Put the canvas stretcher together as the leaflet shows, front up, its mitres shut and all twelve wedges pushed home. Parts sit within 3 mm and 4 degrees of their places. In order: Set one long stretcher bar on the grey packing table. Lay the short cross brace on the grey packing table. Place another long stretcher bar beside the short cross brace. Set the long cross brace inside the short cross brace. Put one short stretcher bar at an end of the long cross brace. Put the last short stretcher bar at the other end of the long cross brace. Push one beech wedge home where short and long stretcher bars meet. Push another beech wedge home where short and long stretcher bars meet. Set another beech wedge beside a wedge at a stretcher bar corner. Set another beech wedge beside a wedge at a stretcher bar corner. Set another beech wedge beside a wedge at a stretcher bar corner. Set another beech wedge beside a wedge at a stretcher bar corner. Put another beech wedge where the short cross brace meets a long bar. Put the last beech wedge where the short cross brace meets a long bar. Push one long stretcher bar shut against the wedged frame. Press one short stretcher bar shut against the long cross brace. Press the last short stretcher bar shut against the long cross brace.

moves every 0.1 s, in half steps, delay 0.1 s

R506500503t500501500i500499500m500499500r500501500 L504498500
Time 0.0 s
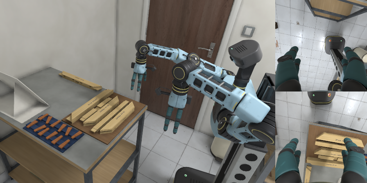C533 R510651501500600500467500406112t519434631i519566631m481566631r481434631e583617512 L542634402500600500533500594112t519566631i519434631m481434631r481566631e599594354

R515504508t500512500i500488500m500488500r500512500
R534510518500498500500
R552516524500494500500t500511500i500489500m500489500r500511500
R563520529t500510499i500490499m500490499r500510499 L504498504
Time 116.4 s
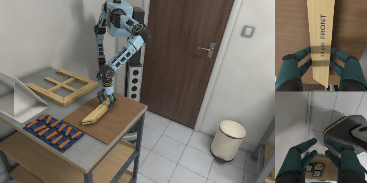C533 R423771719500600500594500466020t519482631i519518631m481518631r481482631e419642738 L463687500500600500411500545039t519527630i519472631m481472631r481527631e511587541

L502452502
hold
hold
hold
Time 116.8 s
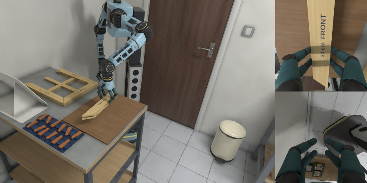C533 R424771719500600500594500466020t519482631i519518631m481518631r481482631e419642738 L463682500500600500411500545039t519527630i519472631m481472631r481527631e513586542

hold
B500500499
B503503490
B507509473
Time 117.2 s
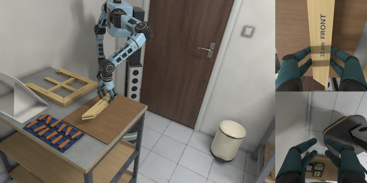C533 R424771719500600500594500465020t519482631i519518631m481518631r481482631e419642738 L462681500500600500411500546039t519527630i519472631m481472631r481527631e512586541

B511515455
B514519443
B516520440
B515518444
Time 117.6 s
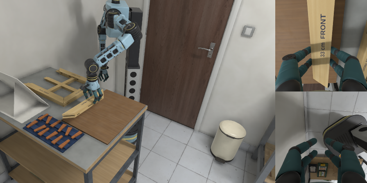C533 R430771718500600500587500451020t519482631i519518631m481518631r481482631e428642738 L433682496500600500419500559039t519527630i519472631m481472631r481527631e489586529

B512514456
B507508473
hold
hold
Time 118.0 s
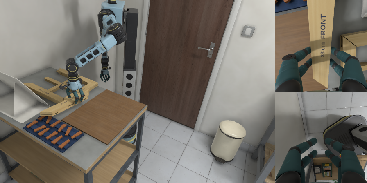C533 R432771717500600500583500444020t519482631i519518631m481518631r481482631e433642737 L416682496501600500425501566039t519527630i519472631m481472631r481527631e475586524

hold
hold
hold
hold
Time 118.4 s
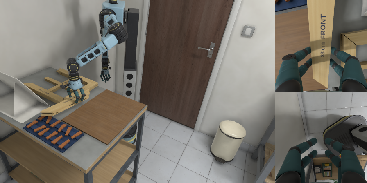C533 R433771717500600500583500444020t519482631i519518631m481518631r481482631e432642737 L417682496500600500425500566039t519527630i519472631m481472631r481527631e475586524

hold
hold
hold
hold
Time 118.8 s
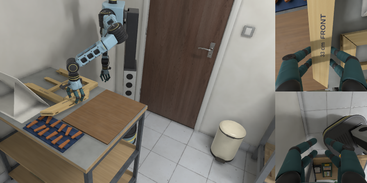C533 R432771717500600500583500444020t519482631i519518631m481518631r481482631e432642737 L417681496500600500425500566039t519527630i519472631m481472631r481527631e476586524

hold
L499488544
L499478586500498500500
L497476622500496500500e533486514
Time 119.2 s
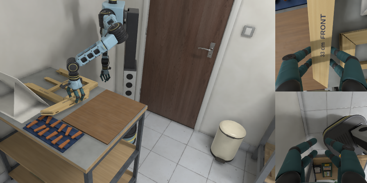C533 R432771717500600500583500444020t519482631i519518631m481518631r481482631e432642737 L417680501500600500425500566039t519527630i519472631m481472631r481527631e477585525

L495480634500494500500e527490511
L493484638e515498508
L489488638500496500500
L485492637502496500500
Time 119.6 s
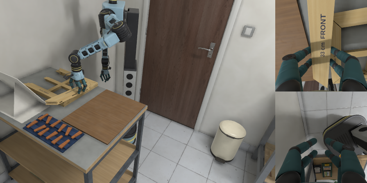C533 R433771718500600500583500444020t519482631i519518631m481518631r481482631e432642738 L415678522500600499423501564039t519527630i519472631m481472631r481527631e481584526

L481492639502496500500
L475494636502494500500e454510481
L469494635e434516479
L459496632502494502500e410520476
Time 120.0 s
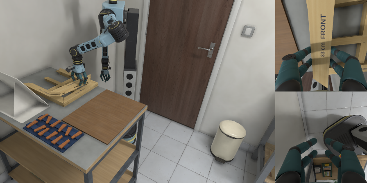C533 R432771718500600500583500444020t519482631i519518631m481518631r481482631e432643738 L411677544500600499421501562039t519527630i519472631m481472631r481527631e474585523

L452496628e384520477
L440498622500494500500
L429500617500494500500
L418502610e334516508
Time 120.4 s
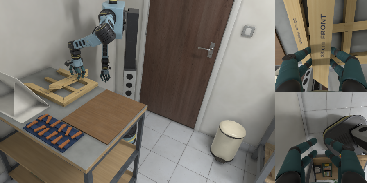C533 R432771717500600500583500444020t519482631i519518631m481518631r481482631e432643738 L401677564501600499419501559039t519527630i519472631m481472631r481527631e452588520

L411502601502496502500e336508526
L402502590502496502500e345498539
L395502581500494502500e358502551
L388504572500494502500e371504560
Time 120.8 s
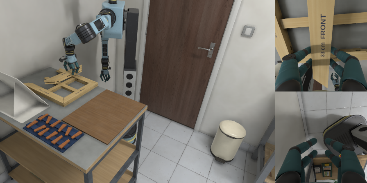C533 R432771717500600500583500444020t519482631i519518631m481518631r481482631e432642737 L385678580501600499418501557039t519527630i519472631m481472631r481527631e426589525

L382504566e384504566
L377506559502496502500t499482495i500532487m500532487
L374506553502496502500
L372506546502494502500
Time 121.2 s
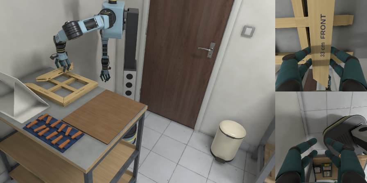C533 R432771718500600500583500444020t519482631i519518631m481518631r481482631e433642738 L365680590501600499416501555039t518527630i519472631m481472631r481527631e407590536

L373508540
L371512536500496504500
L374520533500496504500
L386536528500496504500
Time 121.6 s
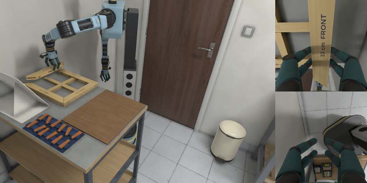C533 R432771718500600500583500444020t519482631i519518631m481518631r481482631e433642738 L347681595502600500415502553039t518527630i519472631m481472631r481527631e398593546

L405552520500496504500
L440558512
L470556503
L490538497
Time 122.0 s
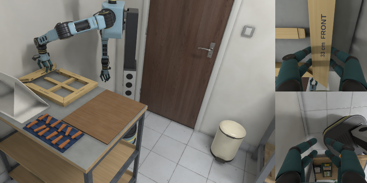C533 R432771718500600500583500444020t519482631i519518631m481518631r481482631e433642738 L332690599502600500414502551039t518527630i519472631m481472631r481527631e390600562

hold
hold
hold
hold
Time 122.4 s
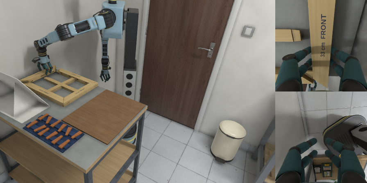C533 R432771718500600500583500444020t519482631i519518631m481518631r481482631e433642738 L331694599500600500414500551039t518527630i519472631m481472631r481527631e390603564

hold
hold
hold
L502498496
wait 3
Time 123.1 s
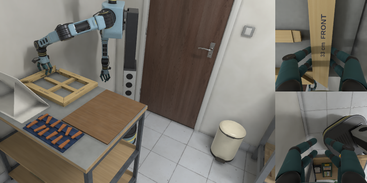C533 R432771718500600500583500444020t519482631i519518631m481518631r481482631e433642738 L331694599500600500414500551039t518527630i519472631m481472631r481527631e390603564

L502506500498500502500
L502514502
L502514502
L502508500498500502500
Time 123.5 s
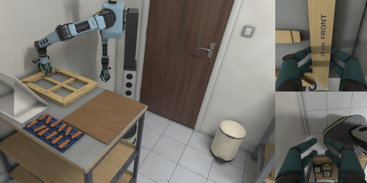C533 R432771718500600500583500444020t519482631i519518631m481518631r481482631e433642738 L331695599500600499414500551039t518527630i519472631m481472631r481527631e390604565

L509502495
L517498492
L524498486
L526498485
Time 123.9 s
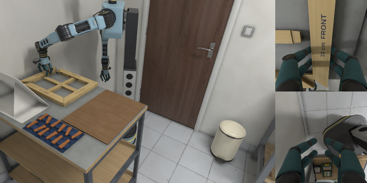C533 R432771718500600500583500444020t519482631i519518631m481518631r481482631e433642738 L333696598499600498414500551039t518527630i519472631m481472631r481527631e391603563

L526498485
L526498485
L526498485
L526498487
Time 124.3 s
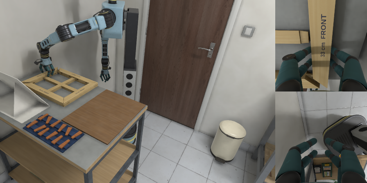C533 R432771718500600500583500444020t519482631i519518631m481518631r481482631e433642738 L336696596499600498414500551039t518527630i519472631m481472631r481527631e392603560

L524498486
L521498488
L519498488
L517498490
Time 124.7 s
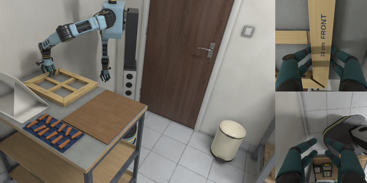C533 R432771718500600500583500444020t519482631i519518631m481518631r481482631e433642738 L340696593499600498414500551039t518527630i519472631m481472631r481527631e394601555

L513498493
hold
hold
hold
hold
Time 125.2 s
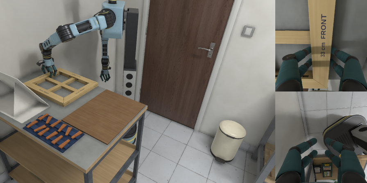C533 R432771718500600500583500444020t519482631i519518631m481518631r481482631e433642738 L342696592499600498414500551039t518528630i519472631m481472631r481528631e395601554

hold
L504500498t500491498i500517495m500517495r500484496
Lt500499500i500499500m500499500r500499500
Lt500502500i500498500m500498500r500502500
Lt500504500i500496500m500496500r500504500
Lt500506500i500494500m500494500r500506500
Lt500506500r500506500
L502498500t500504500
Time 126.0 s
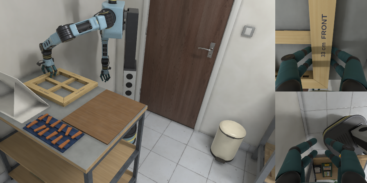C533 R432771718500600500583500444020t519482631i519518631m481518631r481482631e433642738 L342696592499600498414500551049t518533631i519468631m481468631r481532631e395601554

Lt500501500r500502500
hold
hold
L502484500
L502460500e499474490
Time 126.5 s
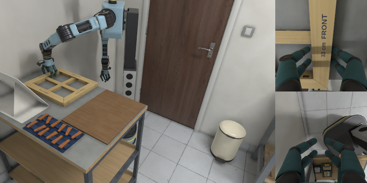C533 R432771718500600500583500444020t519482631i519518631m481518631r481482631e433642738 L342695592499600498414500551054t518535631i519465631m481465631r481535631e395601554

L502432500
L500410500
L502396498
L502390498
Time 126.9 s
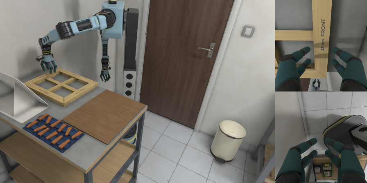C533 R432771718500600500583500444020t519482631i519518631m481518631r481482631e433642738 L342683592499600498414500551054t518535631i519465631m481465631r481535631e396594550

L502386500
L502386500
L502386500
L502386500
